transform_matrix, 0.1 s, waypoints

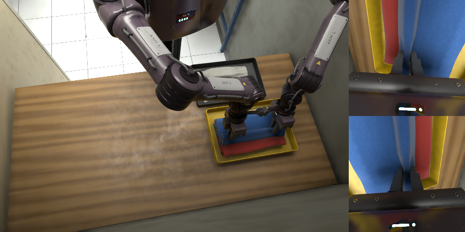R 483 38 69, 32 -9 -94, 91 -26 34, 14. L 532 216 69, 32 -9 -94, -91 25 -34, 13. Base. Camera 588 -308 1012, -28 17 -94, 43 90 3
right matrix: 0.273 0.906 0.324 0.483 0.962 -0.258 -0.091 0.038 0.001 0.337 -0.942 0.069; gripper: 0.014
left matrix: -0.268 -0.907 0.324 0.532 -0.963 0.252 -0.092 0.216 0.002 -0.337 -0.941 0.069; gripper: 0.013
base: 0.000 0.000 0.000

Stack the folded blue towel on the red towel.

right matrix: 0.273 0.907 0.322 0.482 0.962 -0.258 -0.088 0.038 0.004 0.333 -0.943 0.071; gripper: 0.010
left matrix: -0.268 -0.911 0.314 0.533 -0.963 0.253 -0.089 0.216 0.002 -0.326 -0.945 0.071; gripper: 0.010
